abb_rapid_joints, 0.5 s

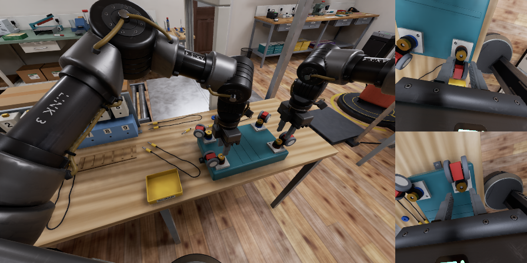R joints 108 22 -120 72 -73 23 23, 628 -263 156, 0 0 -100, -89 -46 0, 35. L joints 113 -6 -115 87 -64 24 -61, 507 -21 156, 0 0 -100, -91 -42 0, 35. Torso joints 703. Base. Camera 131 13 602, 70 11 -70, 16 -99 0
T_ROB_R: MoveAbsJ [108.4,21.8,-120.4,72.4,-72.5,23.1,22.5], vmax, fine, tool0;
T_ROB_R: g_MoveTo 34.8;
T_ROB_L: MoveAbsJ [112.5,-6.1,-115.1,87.3,-63.5,23.6,-61.2], vmax, fine, tool0;
T_ROB_L: g_MoveTo 34.8;
Set_torso [702.9];
Set_base [0.0,0.0,0.0];

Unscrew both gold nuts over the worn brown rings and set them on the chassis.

T_ROB_R: MoveAbsJ [106.6,21.9,-120.3,72.1,-71.5,21.9,23.0], vmax, fine, tool0;
T_ROB_L: MoveAbsJ [110.6,-5.5,-115.4,88.0,-62.9,21.4,-59.5], vmax, fine, tool0;
Set_base [-0.1,0.0,0.0];
